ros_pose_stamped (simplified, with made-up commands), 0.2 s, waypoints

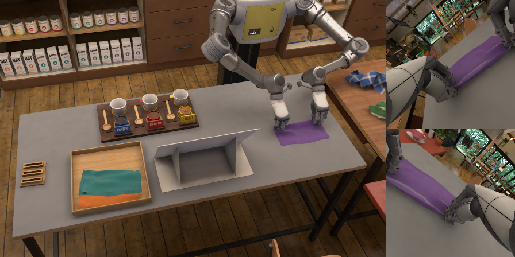R 673 -93 838, 8 0 -100, 100 -2 8, 0, tips 17 43 136, 26 54 136, 7 55 136, -11 47 60. L 676 100 840, 21 -2 -98, -97 11 -21, 15, tips 16 -35 134, 26 -66 135, 7 -66 135, -11 -43 71. Base. Camera 1786 -899 2231, -64 21 -74, 27 96 3
right_pose: {position: {x: 0.6731, y: -0.0926, z: 0.8383}, orientation: {x: 0.712, y: 0.700, z: 0.028, w: 0.030}}
right_gripper: {position: 0.0000}
right_thumb: {thumb_x: 0.0171, thumb_y: 0.0429, thumb_z: 0.1360}
right_index: {index_x: 0.0261, index_y: 0.0545, index_z: 0.1358}
right_middle: {middle_x: 0.0067, middle_y: 0.0546, middle_z: 0.1362}
right_ring: {ring_x: -0.0107, ring_y: 0.0468, ring_z: 0.0602}
left_pose: {position: {x: 0.6755, y: 0.0995, z: 0.8400}, orientation: {x: -0.664, y: 0.740, z: -0.077, w: 0.069}}
left_gripper: {position: 0.0146}
left_thumb: {thumb_x: 0.0160, thumb_y: -0.0351, thumb_z: 0.1341}
left_index: {index_x: 0.0259, index_y: -0.0656, index_z: 0.1353}
left_middle: {middle_x: 0.0069, middle_y: -0.0662, middle_z: 0.1354}
left_ring: {ring_x: -0.0109, ring_y: -0.0434, ring_z: 0.0714}
base: {forward: 0.0000, left: 0.0000, turn_left: 0.000}

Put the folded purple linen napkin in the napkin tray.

right_pose: {position: {x: 0.6735, y: -0.0926, z: 0.8390}, orientation: {x: 0.713, y: 0.700, z: 0.026, w: 0.028}}
right_thumb: {thumb_x: 0.0201, thumb_y: 0.0636, thumb_z: 0.1289}
right_index: {index_x: 0.0240, index_y: 0.0466, index_z: 0.1329}
right_middle: {middle_x: 0.0060, middle_y: 0.0465, middle_z: 0.1320}
right_ring: {ring_x: -0.0107, ring_y: 0.0461, ring_z: 0.0605}
left_pose: {position: {x: 0.6744, y: 0.0992, z: 0.8400}, orientation: {x: -0.668, y: 0.737, z: -0.077, w: 0.070}}
left_gripper: {position: 0.0005}
left_thumb: {thumb_x: 0.0172, thumb_y: -0.0413, thumb_z: 0.1344}
left_index: {index_x: 0.0259, index_y: -0.0574, index_z: 0.1354}
left_middle: {middle_x: 0.0069, middle_y: -0.0577, middle_z: 0.1354}
left_ring: {ring_x: -0.0109, ring_y: -0.0435, ring_z: 0.0719}
base: {forward: 0.0003, left: 0.0002, turn_left: 0.000}
